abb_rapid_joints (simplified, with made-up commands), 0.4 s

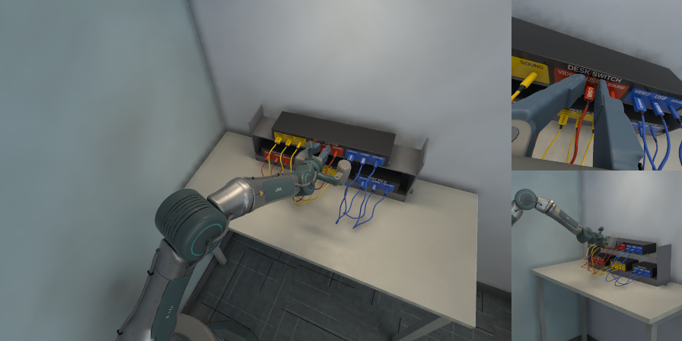R joints 22 36 92 -38 -23 -150, 811 -252 205, 93 -12 -34, -12 -99 2, 20. Torso joints 26. Base. Camera 125 -372 945, 54 34 -77, 38 -91 -13
MoveAbsJ [22.1,36.4,92.5,-38.0,-23.3,-150.5], v10, fine, tool0;
g_MoveTo 19.8;
Set_torso [26.0];
Set_base [0.0,0.0,0.0];

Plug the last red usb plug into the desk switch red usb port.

MoveAbsJ [24.4,26.9,98.2,-58.3,-23.2,-130.1], v300, fine, tool0;
g_MoveTo 25.8;
Set_base [0.1,0.0,0.0];
